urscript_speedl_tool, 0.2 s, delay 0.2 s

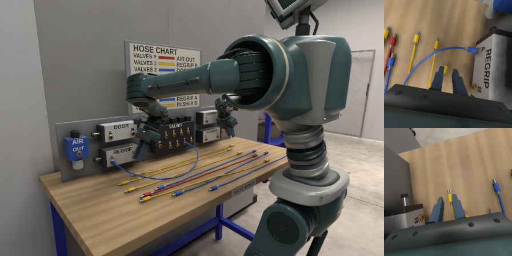R 231 321 1330, 36 87 34, 69 0 -73, 21. L -219 320 913, -38 87 -32, -65 -1 76, 21. Base. Camera 397, 0 21 98, 100 -1 0

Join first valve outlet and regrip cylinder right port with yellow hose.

speedl(in_tool([-0.010, 0.001, 0.015, -0.03, 0.01, 0.01]), a=5) # right
rq_move(207) # right
speedl(in_tool([-0.006, -0.001, 0.014, 0.00, 0.00, 0.00]), a=5) # left
rq_move(207) # left
set_base([0.000, 0.000, 0.00])
